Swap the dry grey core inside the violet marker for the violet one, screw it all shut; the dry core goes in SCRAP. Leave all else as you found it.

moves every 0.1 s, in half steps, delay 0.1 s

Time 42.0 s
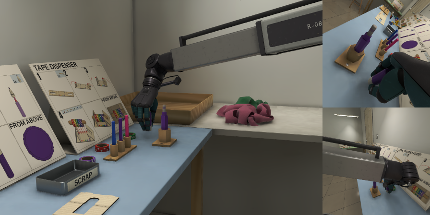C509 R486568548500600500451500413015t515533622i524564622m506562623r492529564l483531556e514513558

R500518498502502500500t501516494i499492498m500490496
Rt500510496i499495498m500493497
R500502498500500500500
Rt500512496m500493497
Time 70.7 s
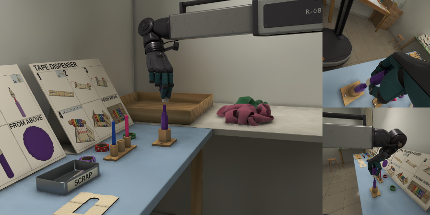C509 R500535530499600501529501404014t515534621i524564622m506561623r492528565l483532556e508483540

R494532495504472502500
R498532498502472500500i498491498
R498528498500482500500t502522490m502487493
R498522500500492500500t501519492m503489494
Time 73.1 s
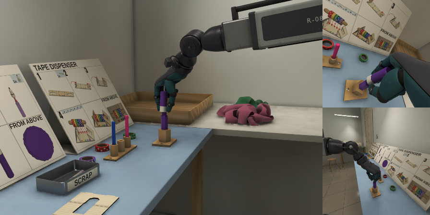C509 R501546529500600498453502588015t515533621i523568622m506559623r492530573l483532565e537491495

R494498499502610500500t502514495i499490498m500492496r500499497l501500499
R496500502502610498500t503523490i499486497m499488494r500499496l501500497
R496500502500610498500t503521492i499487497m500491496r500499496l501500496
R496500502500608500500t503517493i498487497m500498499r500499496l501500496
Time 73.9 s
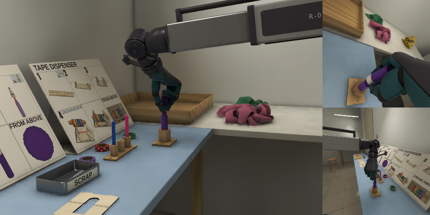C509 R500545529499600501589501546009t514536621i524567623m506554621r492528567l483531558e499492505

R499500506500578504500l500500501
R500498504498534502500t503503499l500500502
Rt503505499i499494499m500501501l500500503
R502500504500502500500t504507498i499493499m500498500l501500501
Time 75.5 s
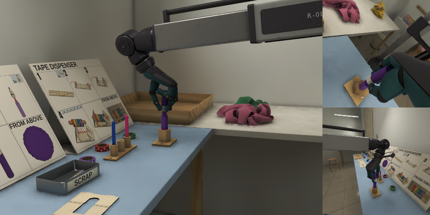C509 R499545529497600502600503503012t516535621i523567623m506557622r492529564l483531557e496491513

Rt501505498i499493499m501500500r500500502l501500504
Rt501508498m500497499r499501500l501500502
Rt501506498i499496499m500497499r499500497l501500500
Rr499500497
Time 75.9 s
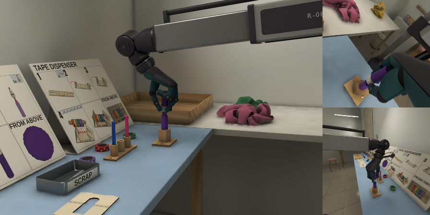C509 R500546528497600502600503503012t516534621i523567623m506556622r492529567l483531559e496491513

Rt501504499m500501500r500500499l501500501
Ri500497500m500501501r500501501l501500503
R500500504t501503500r500501503l501501504
R499498508t501503499r500500501l500500502
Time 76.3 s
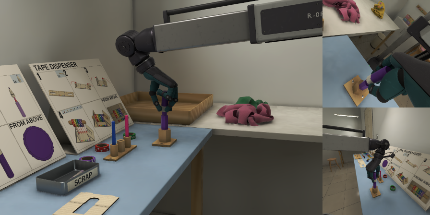C509 R500546528497600502600503503013t516534622i524568623m506557622r492529567l483530560e496491513

R499500508t500501500i500499500m500500499r500500499l500500499
Rt501500499i500501499m500500499
R500500504m500501499r500500498l500500498
Rt501500500i500502500m500501500
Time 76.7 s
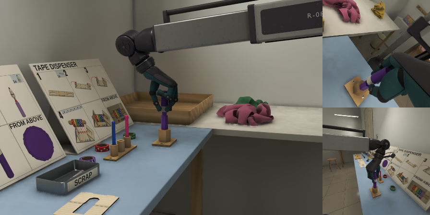C509 R499545529497600501600503503014t515533622i524567623m506557622r492530567l483531559e496491513

Rt501499500i500502500m500502500
Rt501497500i500504500m500503500
Rt501494500i500505500m500509500r500500503l500500504
Rt501493500i500503500m500512500r499500503l500500506
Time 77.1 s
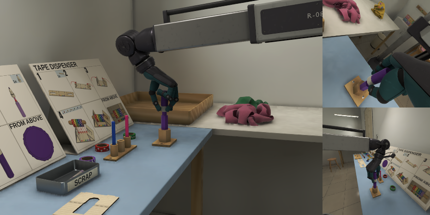C509 R500545529497600502600503503018t515531622i524570623m506559622r492530567l482531559e496491513

Rt500496500i500501500r499500503l500501506
R500500500500492500500m500504501r499500503l500501505
R498500500498456496500t499497500i500502500m500503501r500501503l500502505
R498500498499418494500i500501500r500501503
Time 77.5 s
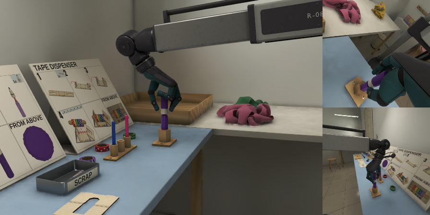C509 R500545530497600501600503508031t516525622i524573623m506571623r491530572l482531565e496491511

R498498496501396494500r500501503
R500498496502390496500i500498500r500501503l501501502
R502500498502392498500r500501503
R502500498500392500500i500499500
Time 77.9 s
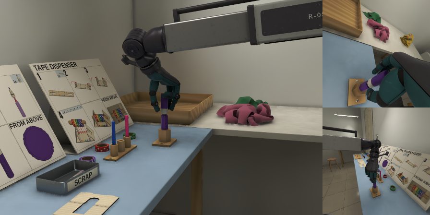C509 R500545529500600499575500567035t515523622i524574623m506572623r492531576l482532568e504491499

R502498498500392500500l500500501
R502498500502390500500l500500501
R502500500502390502500l500500501
R502500500502392502500l500500501
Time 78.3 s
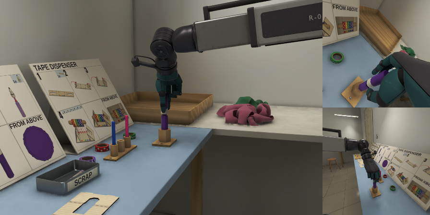C509 R500545529501600499494501600035t515523622i524572623m506573623r492532578l482533569e530491493

R502498500500394502500
R502498502500396502500l500500501
R500500504500400502500
R500500504500402502500
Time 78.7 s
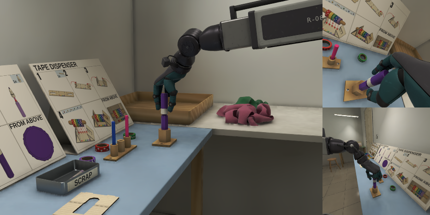C509 R500545529502600500426501568035t515523622i524572623m506573623r492532578l482532570e545490502

R500500504500398502500
R500500504498396502500
R498500504498392500500
R498500504498390500500
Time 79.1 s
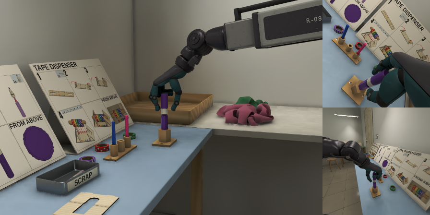C509 R501545529501600501400501499035t515523622i524572623m506573623r492532578l482532570e546491520

R496500502496392500500
R496498502496392500500
R496498502498392500500
R496500502498392498500
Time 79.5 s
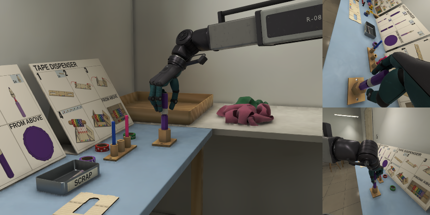C509 R500545530500600501431501428035t515523622i524572623m506573623r492532578l482532570e533491537

R496500502498390498500
R496500502498390496500
R498498500500392498500
R496498498502392500500
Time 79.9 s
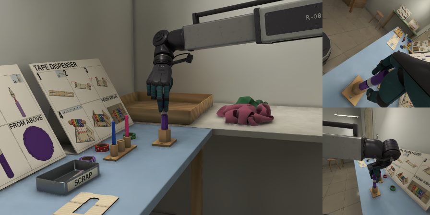C509 R500545530499600501493501400035t515523622i524572623m506573623r492532578l482532570e518491542

R496498498502424500500
R496498498500466498500
R500500500500492498500
R500500500
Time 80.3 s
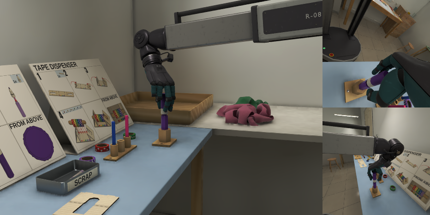C509 R500544530497600501546502411035t515523622i524572623m506573623r492532578l482532570e505491538

Rm500499500
Rt500504500i500497500m500495500
Rt500507500i500493500m500492500
Rt500510500i500491500m500495500
Rt500504500i500496500m500494500
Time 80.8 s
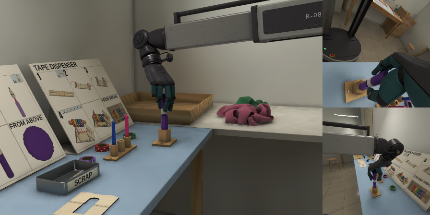C509 R500544530497600501546502411028t515526622i524570623m506568623r492532578l482532570e505490538

Rt500503500i500496500
Rt500503499m500497499
Rt502514495i499493498m500494497r500499497l501499498
Rt502515494i499493498m500493496r500499496l502499496
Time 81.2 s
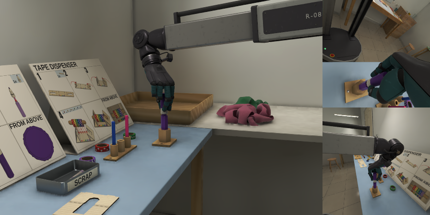C509 R500544530498600501546502411017t515531622i524563623m506564623r492532578l482532570e505491538

Rt501513495m500494497r500499496
Rt501515495i499492498m500492497r500499496l502500496
R500502500498532498500t501517494i498490498m499491497r500499496l501499496
R500504500496578496500r500499496l501499496
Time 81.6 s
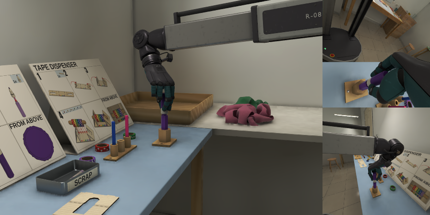C509 R500545530498600501546502411015t515533621i524563623m506563622r492531574l483531566e505491538

R500504500496606498500t502520492i498489497m499488495r500499496l501499496
R502504500498614500500t503522491i498487497m500487495r500499496l501500496
R502504500500612502500t504523490i498487496r500499496
R500504500500610502500t504522491r500499496l500500498
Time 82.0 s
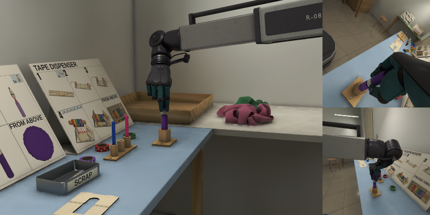C509 R500545530501600500471501404014t514533621i524562623m506563622r492529569l484530560e525491540

R500504500500608502500t503520492i498489497m500489495r500500496l500500498
R502504500500610502500t503519492i498490497r500500496
R502502500502608502500t503518493i498491498m499491496l500501499
R502502500502608502500t503516494r500500497
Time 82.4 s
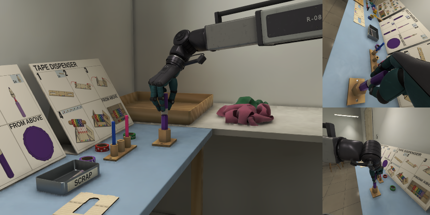C509 R500545529501600499411501454014t515534621i524562623m507563623r492529565l483530557e542491527

R500502500502608502500
R500502498502606502500t502514495i498491498m500491497
R500502498504604502500t501512496i499492498m500492497
R498502498504600502500m500493497
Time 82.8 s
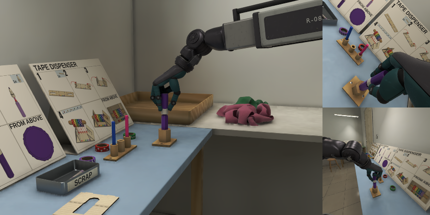C509 R501545529501600499405501530014t515533621i524563623m506563623r492529564l483531556e547491508

R498502498502600500500
R498500498502604500500
R496500500502606500500m500492497
R496500500502606500500
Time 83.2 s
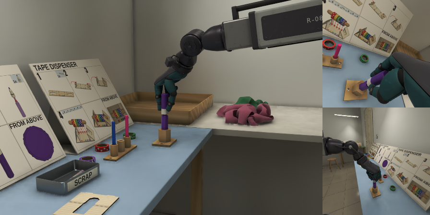C509 R500545529500600499450501587015t515533621i524562623m506563623r492529564l483531556e537491495

R496500502502608500500
R496500502502608498500
R496500502500608498500
R498500502500608498500
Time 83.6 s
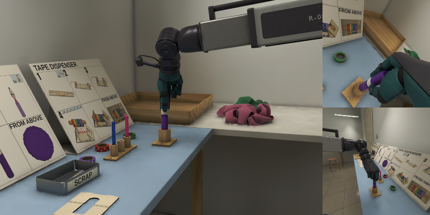C509 R500545529499600499517501599015t514533621i524562623m506563623r492529564l483531556e523491492

R498500502500608498500
R498500502500608498500
R498500502498608500500
R500500502498608504500
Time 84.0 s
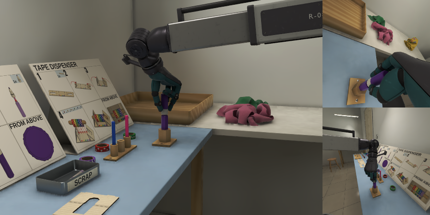C509 R500545529498600500582501558015t514533621i524562623m506563622r492529564l483531556e503491500

R500500502500584504500
R500500502500542500500
Rt503513496
Rt503508498i498495499m500495499
